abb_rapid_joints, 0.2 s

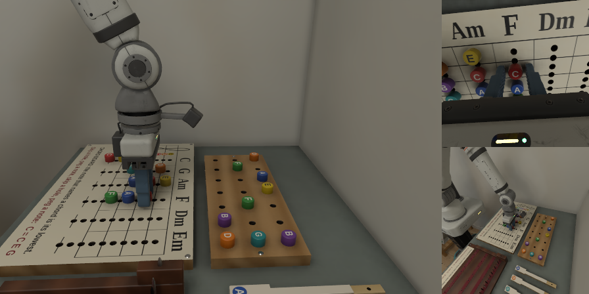R joints -11 30 124 0 27 11, 481 78 14, -1 0 -100, 0 -100 0, 34. Torso joints 430. Camera 571 -434 305, 8 93 -37, 100 -7 2
MoveAbsJ [-10.5,29.5,124.0,-0.1,26.8,10.6], vmax, fine, tool0;
g_MoveTo 33.6;
Set_torso [429.8];

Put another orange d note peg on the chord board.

MoveAbsJ [-10.5,27.8,123.9,0.0,28.6,10.6], vmax, fine, tool0;
